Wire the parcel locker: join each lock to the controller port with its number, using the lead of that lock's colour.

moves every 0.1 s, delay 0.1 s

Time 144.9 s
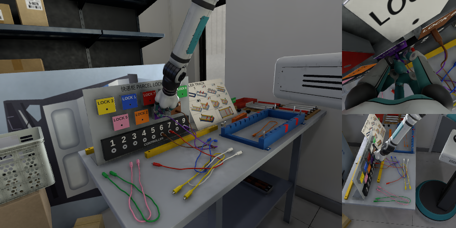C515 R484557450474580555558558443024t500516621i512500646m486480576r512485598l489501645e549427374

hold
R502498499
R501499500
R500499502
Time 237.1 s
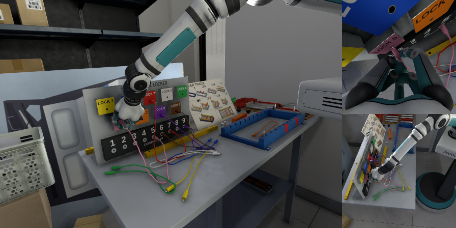C515 R447558416462579549549562438024t500516623i516495647m485480576r512485598l485495647e556455366

R502499498t500512481
Rt500512479
hold
R503500499t500511483
R505502497
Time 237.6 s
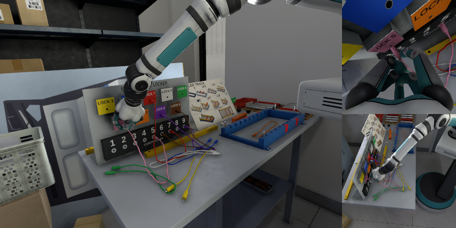C515 R447558416462579549549562438024t500516622i516495647m485480576r512485598l485495647e556454366

R506502496
Rt500511482
R502499499t500512481
Rt500512479
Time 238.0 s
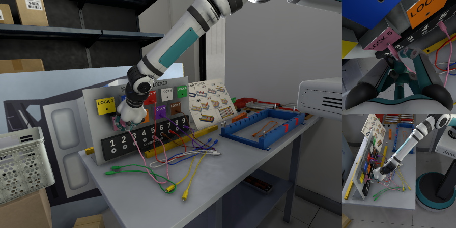C515 R449560415462579549549562438024t500516623i516495647m485480576r512485598l485495647e556454366

hold
R501500499t500511483
R501501498
R502501498
Rt500511482
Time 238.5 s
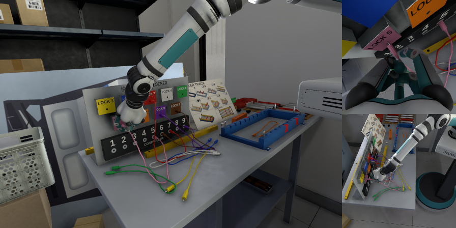C515 R449560415462579549549561438024t500516623i516495647m485480576r512486598l485495647e556454366

Rt500512481
Rt500512479
R501499499
Rt500511483i492502499l509503498
hold
Ri491503499
